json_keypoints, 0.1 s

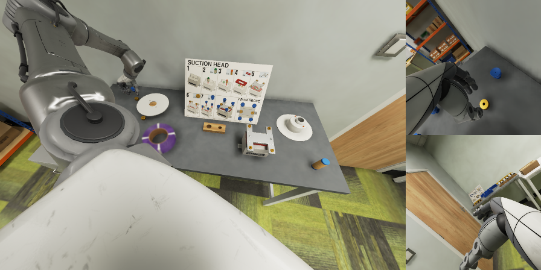R 378 -477 327, 94 30 -17, 31 -95 7, 104, tips 9 -10 133, 25 112 135, 7 113 135, -11 113 131. L 377 806 60, 0 0 -100, 45 -90 0, 41, tips 14 -22 134, 26 -79 135, 7 -79 135, -11 -43 71. Base. Head 38 57. Camera 108 45 615, 43 34 -84, 62 -79 0
{"right": {"points": [265.2, -512.4, 347.6, 358.5, -418.1, 322.6, 397.2, -535.3, 330.8], "thumb": [8.8, -10.0, 133.1], "index": [24.9, 112.2, 134.9], "middle": [6.5, 112.7, 135.3], "ring": [-11.4, 113.1, 131.3]}, "left": {"points": [377.0, 806.8, 180.1, 390.6, 779.0, 60.2, 363.4, 833.6, 60.0], "thumb": [13.9, -22.0, 133.9], "index": [25.8, -79.4, 135.4], "middle": [6.7, -79.1, 135.1], "ring": [-10.7, -43.3, 71.2]}, "base": [0.0, 0.0, 0.000], "head": [0.664, 0.987]}

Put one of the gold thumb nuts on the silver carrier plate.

{"right": {"points": [265.2, -512.4, 347.4, 358.6, -418.0, 322.6, 397.3, -535.2, 330.7]}, "left": {"points": [377.4, 806.2, 176.7, 390.9, 778.6, 56.8, 363.8, 833.2, 56.6], "thumb": [13.8, -21.9, 133.8], "index": [25.6, -78.9, 135.4], "middle": [7.5, -79.4, 135.6], "ring": [-10.7, -43.6, 71.1]}, "base": [0.2, -0.1, 0.000], "head": [0.662, 0.987]}
